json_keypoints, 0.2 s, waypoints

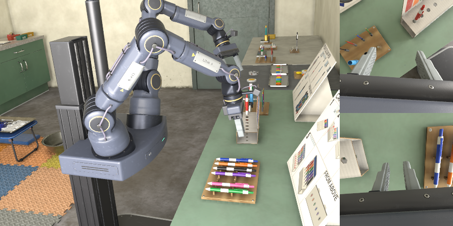R 512 7 91, 18 6 -98, 11 -99 -4, 24. L 411 415 215, 43 -31 -85, -57 -82 0, 70. Base. Camera 733 -1239 640, -35 87 -34, 94 34 -8
{"right": {"points": [489.9, -0.1, 208.3, 509.5, 28.6, 91.4, 514.1, -14.7, 89.7]}, "left": {"points": [359.2, 451.6, 316.4, 385.6, 377.9, 214.8, 437.1, 451.9, 214.6]}, "base": [0.0, 0.0, 0.000]}

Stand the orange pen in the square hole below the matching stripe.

{"right": {"points": [533.1, -52.2, 203.1, 526.2, -28.0, 83.7, 530.2, -71.3, 82.6]}, "left": {"points": [359.2, 451.4, 316.4, 385.7, 377.9, 214.8, 437.1, 451.7, 214.6]}}
